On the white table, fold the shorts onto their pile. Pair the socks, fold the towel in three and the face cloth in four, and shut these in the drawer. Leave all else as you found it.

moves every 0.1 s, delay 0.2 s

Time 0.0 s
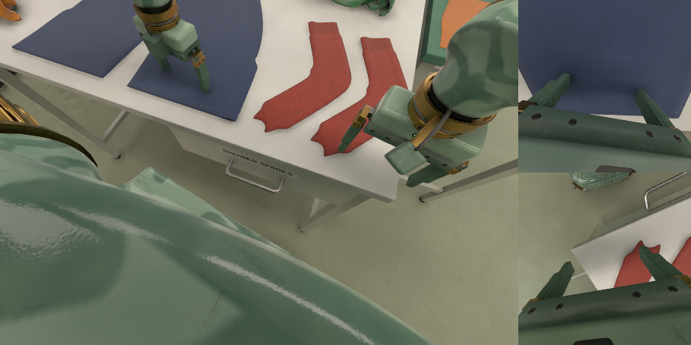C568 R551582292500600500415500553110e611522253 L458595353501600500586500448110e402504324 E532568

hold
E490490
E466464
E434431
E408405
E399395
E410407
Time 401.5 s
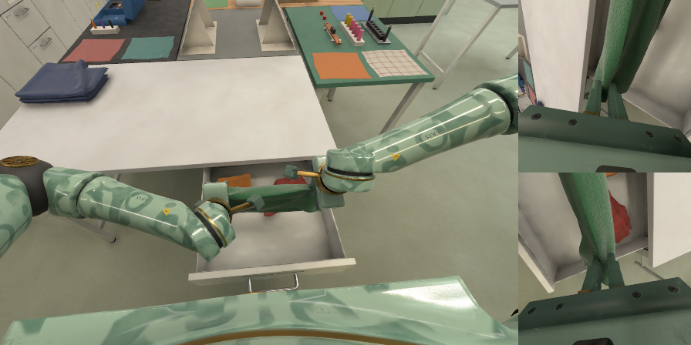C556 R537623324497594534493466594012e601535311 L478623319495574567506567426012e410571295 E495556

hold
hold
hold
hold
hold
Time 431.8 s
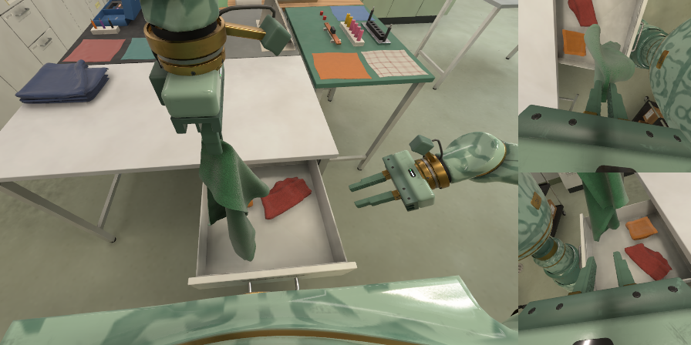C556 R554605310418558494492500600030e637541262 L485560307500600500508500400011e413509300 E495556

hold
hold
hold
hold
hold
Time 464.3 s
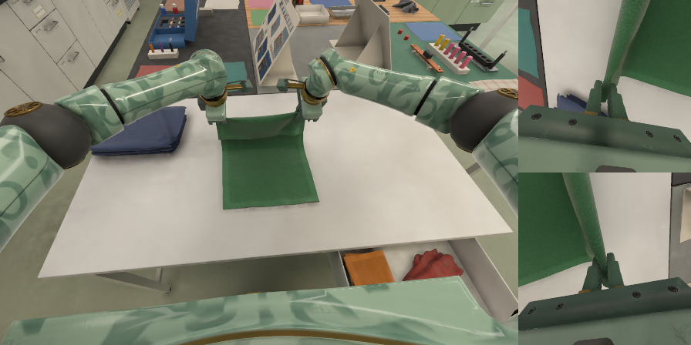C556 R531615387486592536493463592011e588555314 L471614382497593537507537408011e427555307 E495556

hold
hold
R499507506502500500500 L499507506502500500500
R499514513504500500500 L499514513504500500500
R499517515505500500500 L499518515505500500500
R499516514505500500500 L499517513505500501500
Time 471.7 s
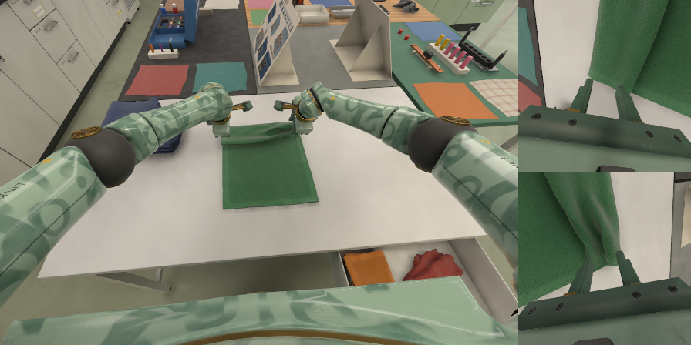C556 R530633397486588545493454588040e577565314 L470632392496589546507546411039e439564305 E495556

R501477487494500500500 L501477487494500499500
R501477487494500500500 L501477487494500499500e488486503
R501485492 L500486492
L500495497
hold
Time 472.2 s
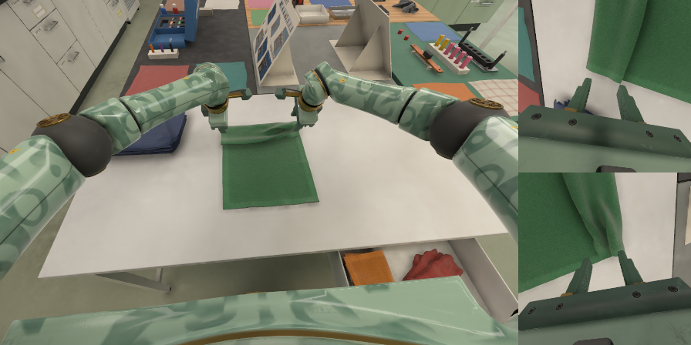C556 R531623391486592537492462592045e583559315 L471621386497592538508538408044e432559307 E495556

hold
hold
R500499499
R501501494498500499500 L502502494498500500500
R502506485495501497500e502503499 L505507485495500500500
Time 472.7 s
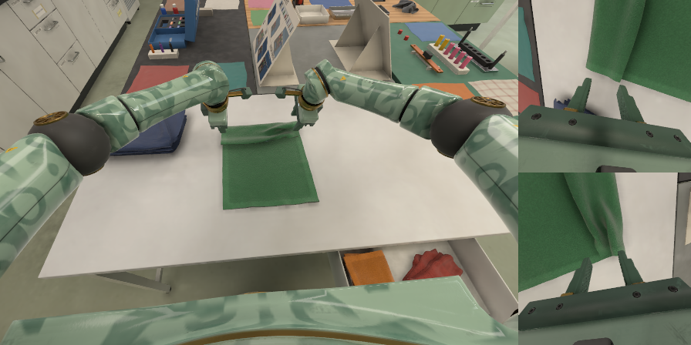C556 R531623391486592537492462592045e583559315 L471621386497593538508538408044e432559306 E495556

R503509479493501496503 L506510478493500500503
R503510478492500496500 L506511477492499499500
R503509479492500496500 L506512479491499499503
R503511480492501496500 L506513480491500499500
R503511482492501496503 L506513481492500499500
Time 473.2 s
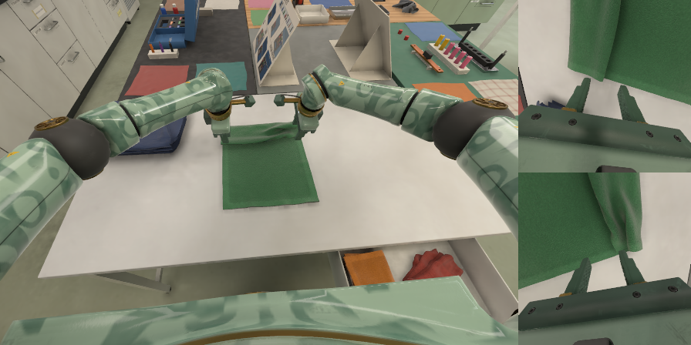C556 R532627382492596526491473596048e584559315 L474626377498596527509527404048e431561306 E495556

R503512483492500496500 L505513483492500499500
R503512485493500497500 L504514485492500500500
R503514486493500498500 L503515486493500500503
R502515487493500499500 L504515487494499500500
R501516487494500499500 L503516487494499499500
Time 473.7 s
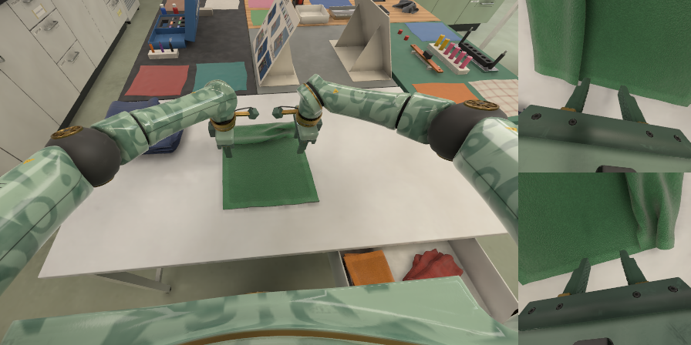C556 R534635373499599511491489599051e582560315 L476635367499599511509511401051e434565304 E495556

R501515489494500499500 L502516489494500499500
R501514492494500500500 L502514492494501500500
R501512495496500500500 L502512495495500500500
R501510497498500500500 L501510497
R501507499 L500508499
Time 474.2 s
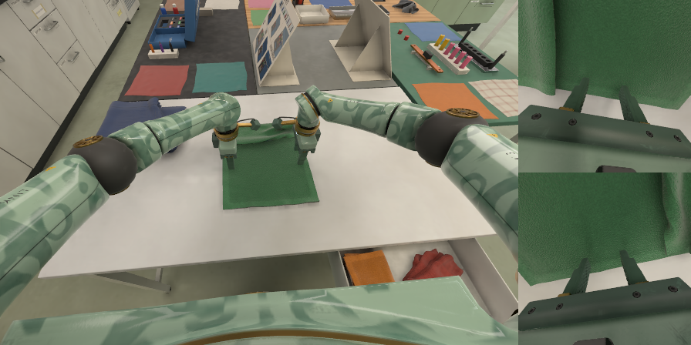C556 R535643368500600501491499600051e578564314 L478643362500600500509500400051e441569303 E495556

R500506500 L499507500
R500506500 L500505500
R499505500 L500504499
L500503499500500500497
R500502499
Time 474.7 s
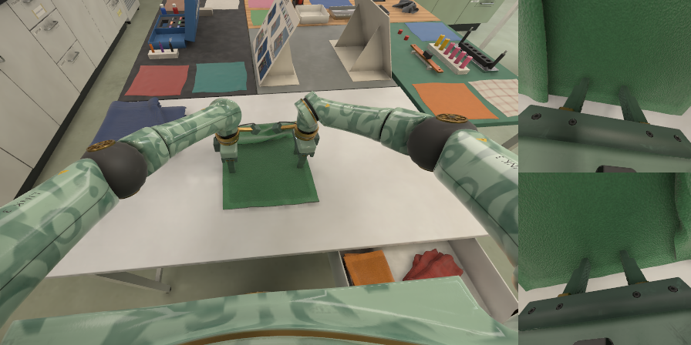C556 R535646368500600500491500600051e576566314 L478647362500600500510500400051e443570303 E495556

hold
hold
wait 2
R500502499500500500495 L499502500500500500497
hold
R500502500500500500497
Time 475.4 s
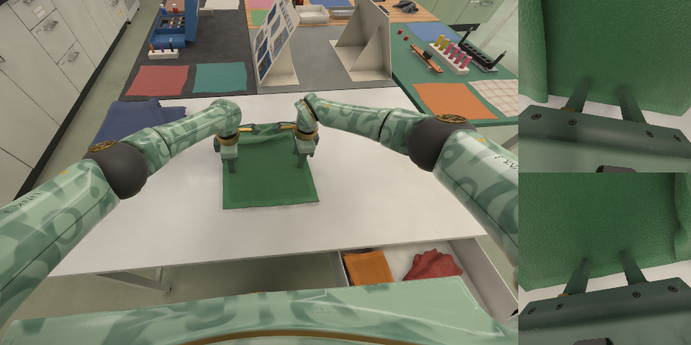C556 R535646368500600500491500600046e576566314 L478647363500600500510500400045e443570303 E495556

hold
R501502500500500500497 L500502499500500500495
hold
L500502499500500500497
hold
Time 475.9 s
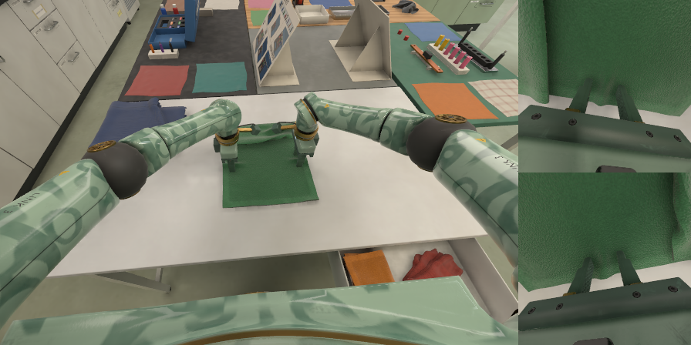C556 R535646368500600500491500600040e577566314 L478647362500600500510500400041e443570303 E495556

R500502499500500500495 L499502500500500500497
hold
hold
hold
R501502500499500500495 L499502499500500500495
hold
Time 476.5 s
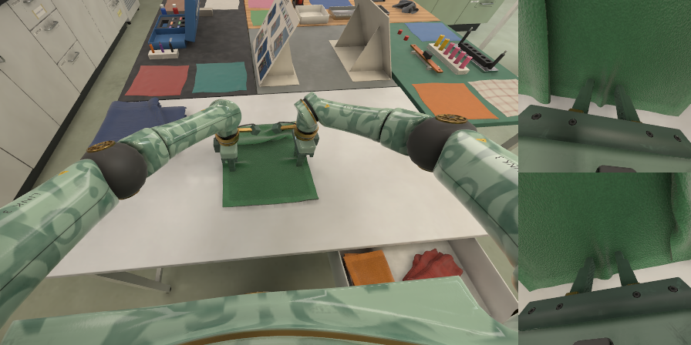C556 R535646368500600501491499600035e577566314 L478647362500600500509500400035e443570303 E495556

hold
hold
R501501499500500499495 L500502500499500501495
hold
R500502500 L500502500500500500500
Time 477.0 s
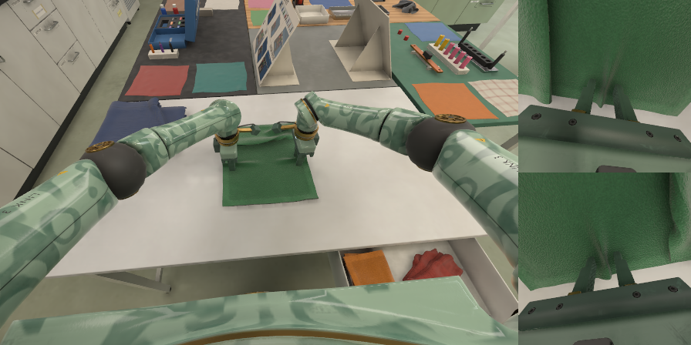C556 R535646368500600500490500600026e576566314 L478647362500600500509500400026e443570303 E495556

hold
R500501500500500500495 L499502499500500500495
hold
hold
hold
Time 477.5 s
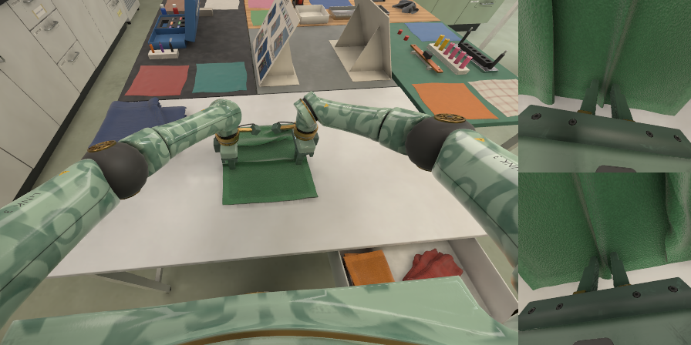C556 R535646368500600500490500600021e576566314 L478647362500600500510500400021e443570303 E495556

R501502500500500500495 L500502499500500500495
hold
hold
L499502500
R501501499500501500492 L499502500500500500492
R501501499500501500492 L499502500500500500492
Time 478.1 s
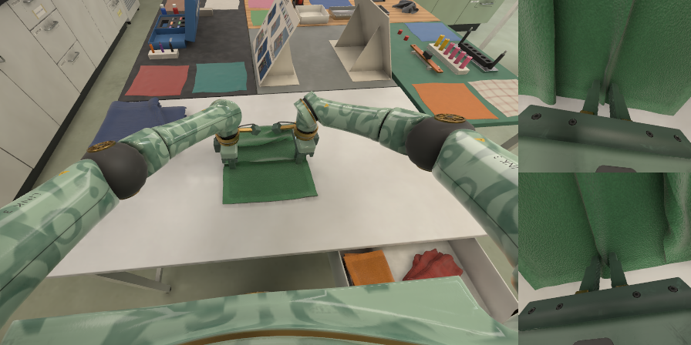C556 R535646368500600500490500600017e576566314 L478647362500600500509500400017e443570303 E495556

R501502500500500500495
R500502500500500500495
R500501500500500500495
hold
hold
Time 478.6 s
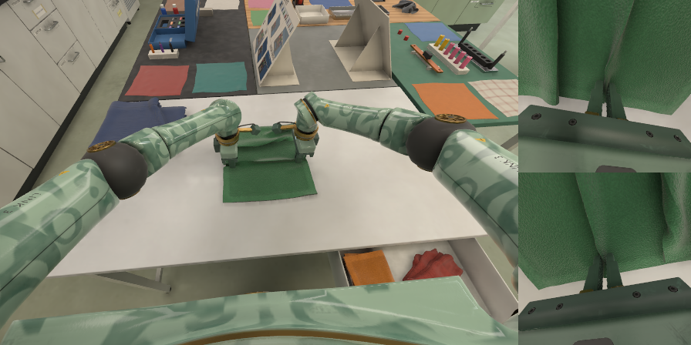C556 R535646368500600500491500600008e576566314 L478647363500600500509500400008e443570303 E495556

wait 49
R501493500 L499493499
R501485500 L499485499
R500480500 L500480500500500500495
R500478499 L500478500e491488505
R500477499 L500476500
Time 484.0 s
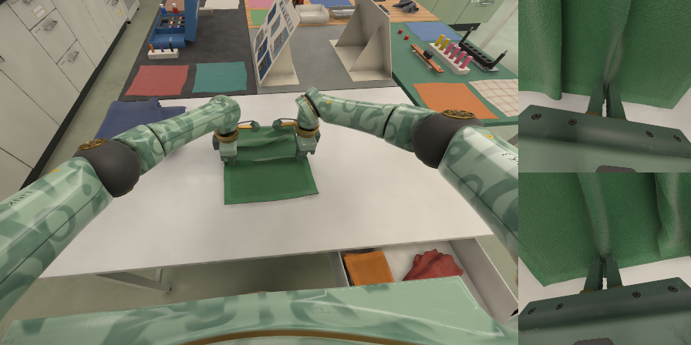C556 R535641368500600500491500600008e579563315 L478642362500600500509500400005e439568303 E495556

R500477500 L500476499
R500476500 L499476499
R500474499 L500474500
R500473499 L500473499
R500472498 L500472498
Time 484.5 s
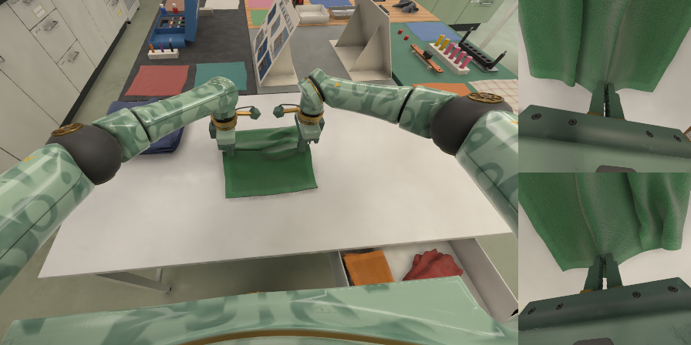C556 R535630368500600500491500600008e582557316 L478630362500600500509500400004e435563305 E495556

R500470497 L500470498
R500468497 L500468497
R501467496500501500500 L500467496
R501466494 L500466495
R501466494e507485499 L500466494500501500500
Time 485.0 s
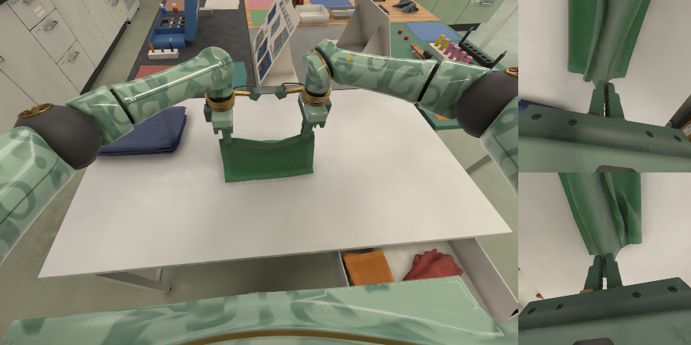C556 R535611366500600501491499600008e587546316 L478612361500600500509500400004e429554307 E495556

R500466494 L500466494
R500467493 L500467494
R501469493 L500469494
R501470493 L500470493
R500471492 L500471493
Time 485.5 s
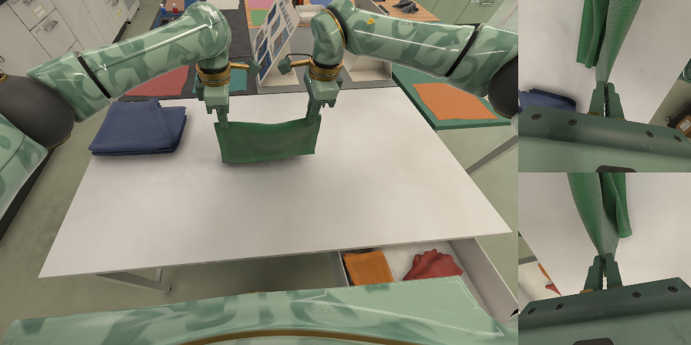C556 R535595363500600501492499600008e590539316 L478595358500600501508501400004e426546308 E495556

R500471491 L500472492
R501472491 L501472491
R501472490 L501472490
R501472488 L501472489
R501473488 L500473488
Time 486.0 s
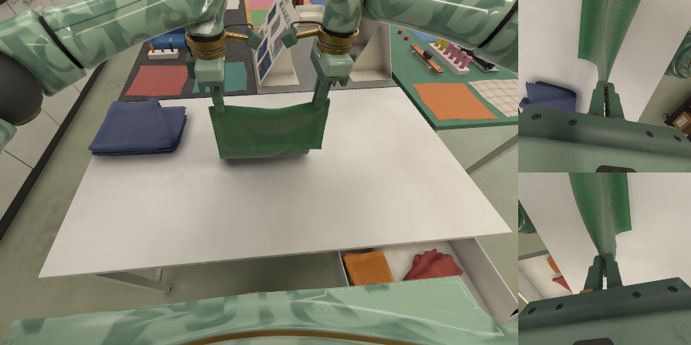C556 R536578358500600501491499600008e593528314 L478578353500600501508501400004e423534308 E495556

R500473487 L500474487
R500474486499501500500 L501474486
R501474486 L501474486
R502475486 L501475485
R501477486 L501477486
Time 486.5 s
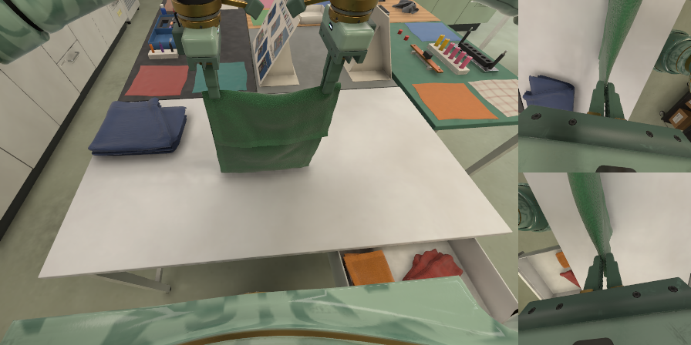C556 R536565352500600500492500600008e595522312 L479565347500600501508501400004e420525307 E495556

R500486491 L501485491
R500495496
hold
hold
hold
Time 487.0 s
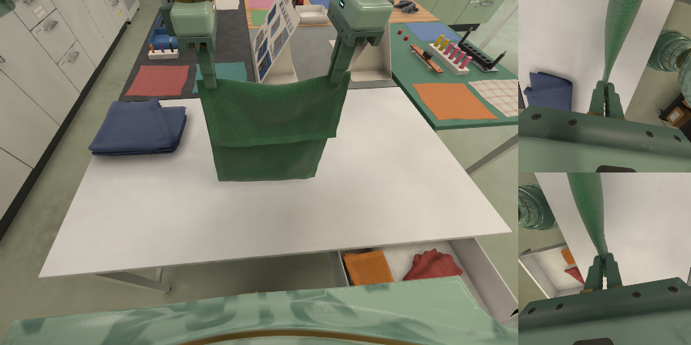C556 R537557347500600500492500600008e597516310 L479558343500600500508500400004e419518305 E495556

hold
hold
hold
hold
hold
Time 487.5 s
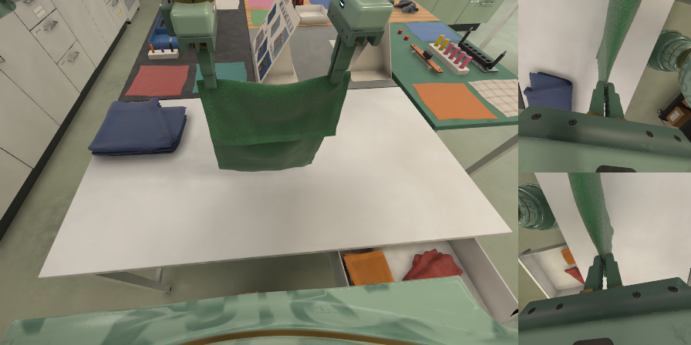C556 R537557347500600500492500600008e597516310 L479558343500600500508500400004e419518305 E495556

hold
hold
hold
hold
hold
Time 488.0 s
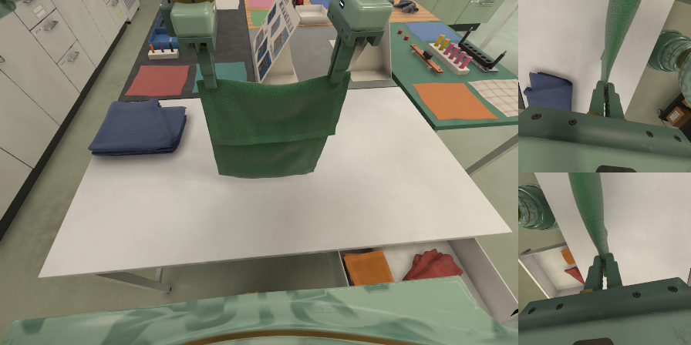C556 R537557347500600500492500600008e597516310 L479558343500600500508500400004e419518305 E495556

hold
hold
hold
B494500500
B483499500
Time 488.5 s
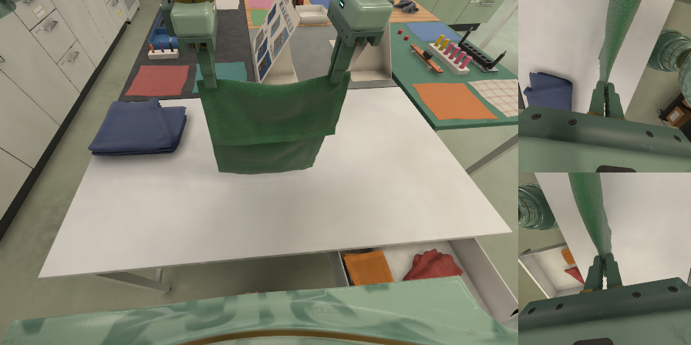C556 R537557347500600500492500600008e597516310 L479558343500600500508500400004e419518305 E495556

B471498500
B461498500
B453498500
B446497500
B440497499
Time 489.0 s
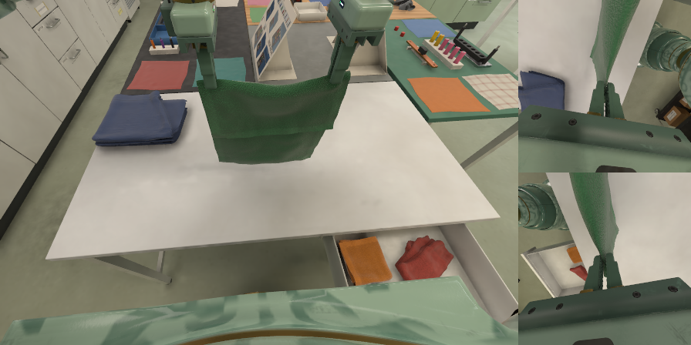C556 R536557347500600500492500600008e597516310 L479558343500600500508500400004e419518305 E495556

L500499498 B436497499
B434496500
B435496500
B437497500
B441497500
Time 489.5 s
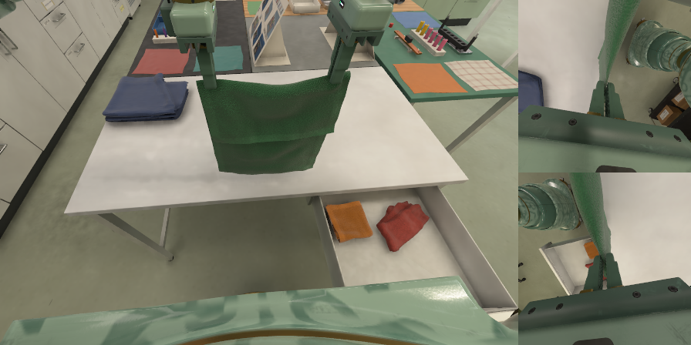C556 R537557347500600500492500600008e596516314 L479558343500600500508500400004e419518309 E495556

B448497500
B456497499
B465498499
B475499500
B486500500
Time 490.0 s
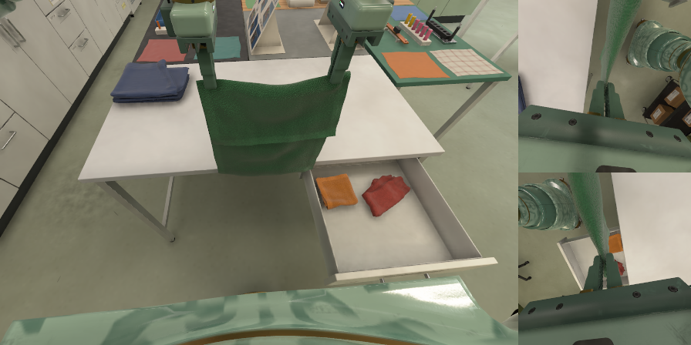C556 R536557348500600500492500600008e597517311 L479558343500600501508501400004e419518305 E495556

B495499500
B500494500
B501487500
B500481500
B499475500
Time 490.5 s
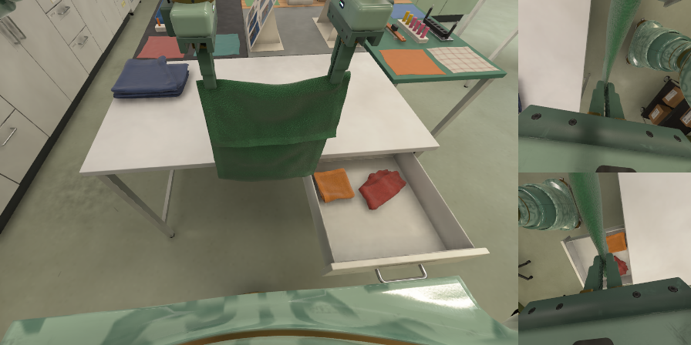C556 R537558347500600500492500600008e598516309 L479558343500600500508500400004e420518304 E495556

B499468500
B499463500
B499458501
B499453500
B499450500
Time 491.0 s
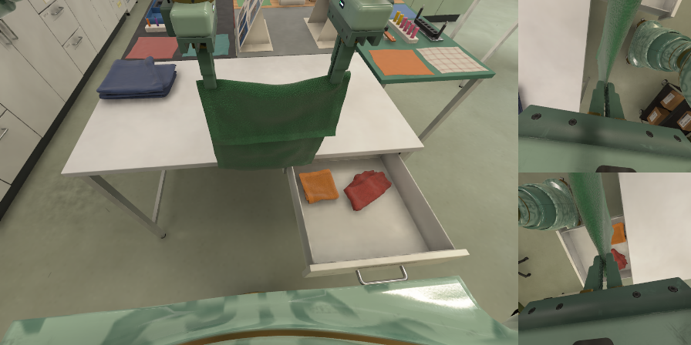C556 R537558347500600500492500600008e597516310 L479558343500600500508500400004e419518305 E495556

B499448500
B499446500
B499444500
B499444500
B499444500
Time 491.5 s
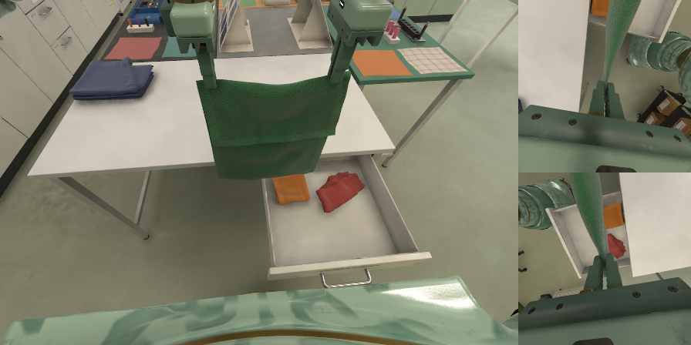C556 R537557347500600500492500600008e597516310 L479558343500600500508500400004e419518305 E495556

B499446500
B499449501
B499452501
B500455500
B500460500
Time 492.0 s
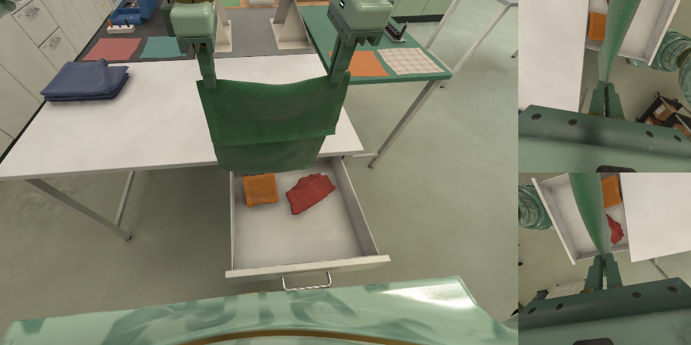C556 R536558347500600500492500600008e594516310 L479558343500600500508500400004e416518304 E495556

B499465500
B499471500
B499477500
B500483500
B500490500
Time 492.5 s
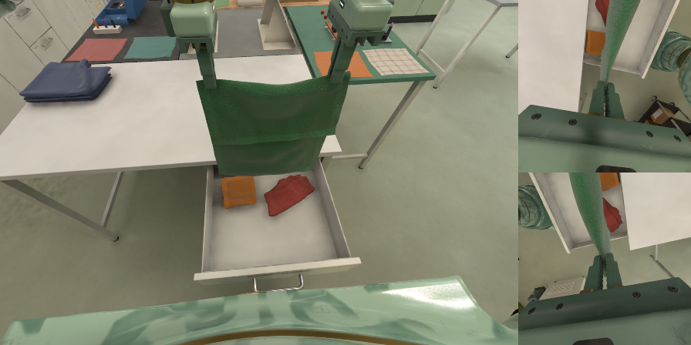C556 R536558347500600500492500600008e595517310 L479558343500600500508500400004e417518305 E495556

hold
hold
hold
hold
hold
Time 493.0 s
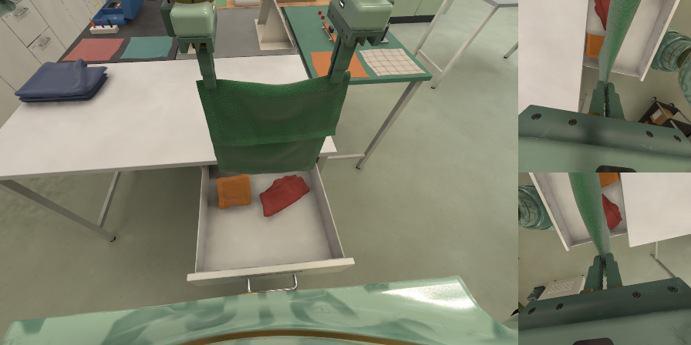C556 R537557347500600500492500600008e597517310 L479558343500600500508500400004e420518305 E495556

hold
hold
hold
hold
hold
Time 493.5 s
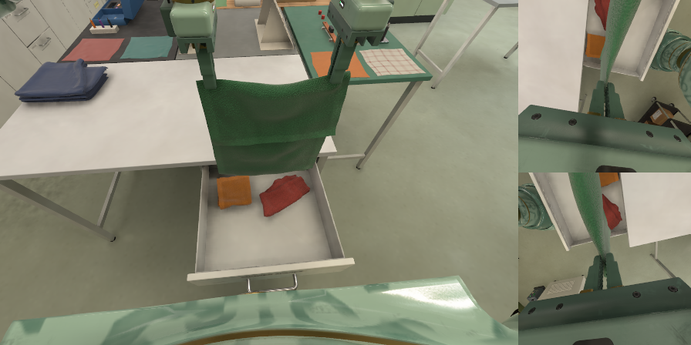C556 R537557347500600500492500600008e597516310 L479558343500600500508500400004e419518305 E495556

hold
hold
hold
hold
hold
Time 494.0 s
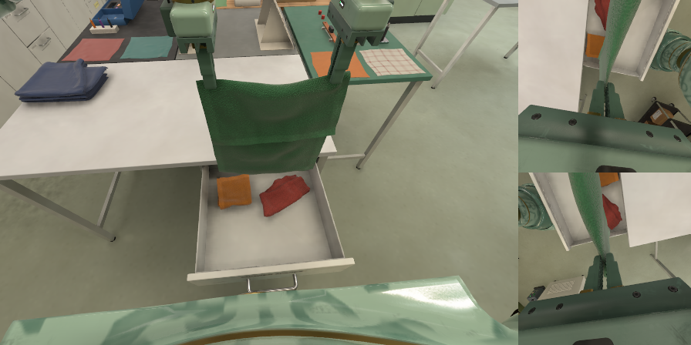C556 R537557347500600500492500600008e597516310 L479558343500600500508500400004e419518305 E495556

hold
hold
R499506494 L498506494
R498512489 L496512489
R497515487 L495515487
R496515487 L495515487
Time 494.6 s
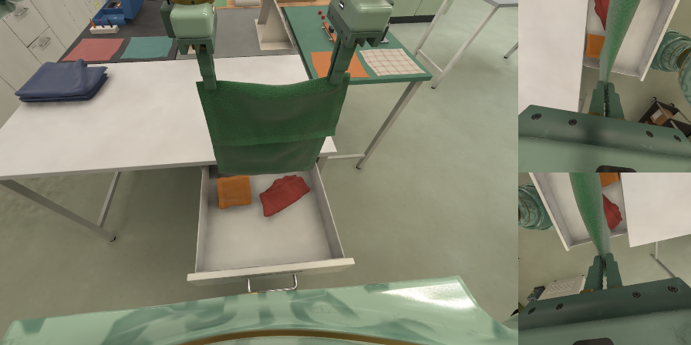C556 R536560346500600500492500600008e598518310 L478560341500600500508500400004e417519304 E495556

R497515488 L495515488
R498515489 L497515489
R498516489 L497515490
R499516490 L498516490
R499516491 L498516491
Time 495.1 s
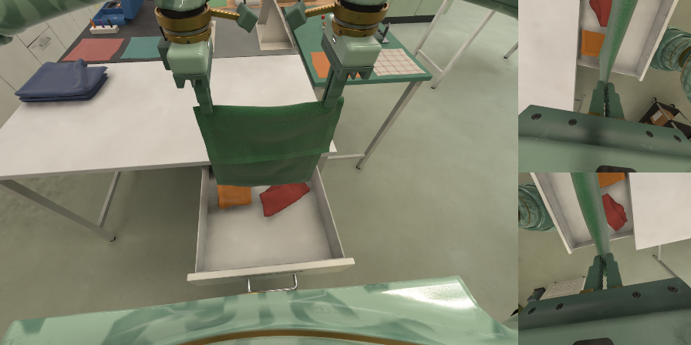C556 R535567340500600500492500600008e600523310 L476567336500600500508500400004e412523303 E495556

R499516492 L499516492
R500516492 L500516493
R501516493 L500516493
R501517493 L501516493
R500517494 L500517493
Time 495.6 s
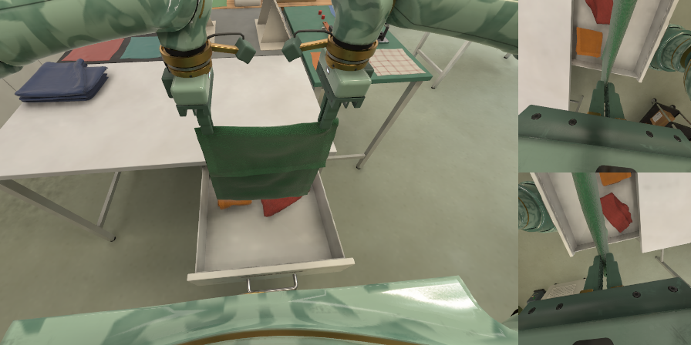C556 R534577335500600500492500600008e602529310 L476578331500600500508500400004e409530303 E495556

R500517494 L500517494
R501516494 L500517494
R501517494 L501517494e497516499
R501517494 L501517494
R500518495 L500517495
